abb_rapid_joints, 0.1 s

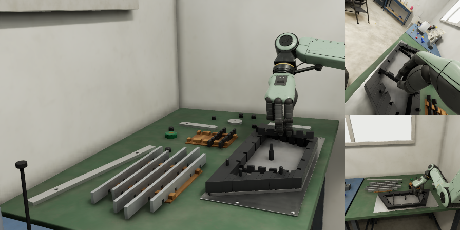R joints 14 20 78 38 -101 -89, 576 7 72, -2 2 -100, 14 99 2, 2, tips 19 44 148, 31 64 150, 8 65 150, -14 52 67. Torso joints 823. Base. Camera 535 1174 417, 31 -92 -25, -95 -31 -4
MoveAbsJ [13.6,20.0,78.1,38.4,-101.0,-88.6], vmax, fine, tool0;
g_MoveTo 1.7;
Set_thumb [19.3,43.9,148.1];
Set_index [31.4,64.5,150.3];
Set_middle [8.2,65.1,149.6];
Set_ring [-13.7,52.0,67.1];
Set_torso [822.7];
Set_base [0.0,0.0,0.0];

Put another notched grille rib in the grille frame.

MoveAbsJ [14.3,20.4,75.1,40.0,-100.0,-89.7], vmax, fine, tool0;
g_MoveTo 0.0;
Set_thumb [21.4,60.3,142.3];
Set_index [28.2,54.8,146.4];
Set_middle [7.0,57.1,145.5];
Set_ring [-13.7,52.1,67.2];
Set_base [0.2,0.0,0.0];
